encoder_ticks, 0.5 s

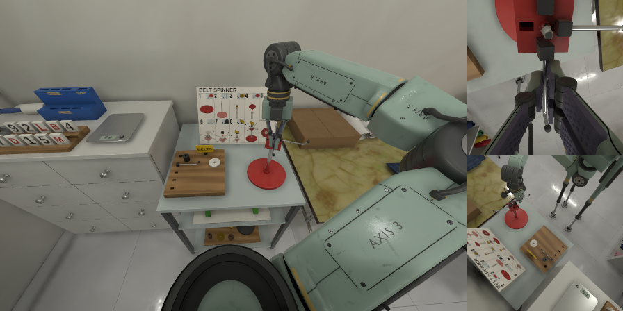R joints 74 117 -81 100 -61 102 47, 640 -163 237, -14 -7 -99, -29 -95 11, 3. Torso joints 575. Base. Head -3 45. Camera 237 -4 586, 70 -4 -71, -5 -100 0
2889,3384,1126,3189,1357,3211,2583,3,575,0,0,2048,2015,2564

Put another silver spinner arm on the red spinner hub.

2884,3383,1118,3190,1352,3208,2590,0,575,0,0,2048,2016,2565
